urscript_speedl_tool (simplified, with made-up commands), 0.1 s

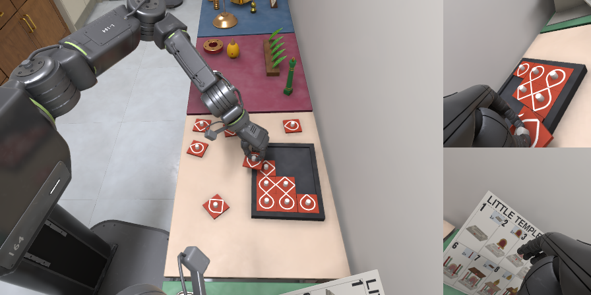R 24 426 -4, 0 100 0, 98 0 -22, 81, tips 13 -10 103, 18 89 104, 3 90 105, -11 90 102, -24 88 86. L 45 637 435, -1 100 0, -91 -1 41, 2, tips 13 -29 104, 13 -49 105, 5 -37 53, -8 -34 48, -18 -34 43. Base. Camera 703, -6 80 60, 100 7 0

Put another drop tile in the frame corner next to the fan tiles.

right: speedl(in_tool([0.003, 0.001, 0.000, 0.00, 0.00, 0.00]), a=5)
right: rq_move(0)
right: set_thumb([0.000, 0.000, 0.000])
right: set_index([0.000, 0.000, 0.000])
right: set_middle([0.000, 0.000, 0.000])
right: set_ring([0.000, 0.000, 0.000])
right: set_little([0.000, 0.000, 0.000])
left: speedl(in_tool([-0.116, -0.057, 0.054, 0.00, 0.01, -0.57]), a=5)
left: rq_move(254)
left: set_thumb([0.000, 0.000, 0.000])
left: set_index([0.000, 0.000, 0.000])
left: set_middle([0.000, 0.000, 0.000])
left: set_ring([0.000, 0.000, 0.000])
left: set_little([0.000, 0.000, 0.000])
set_base([0.000, 0.000, 0.00])
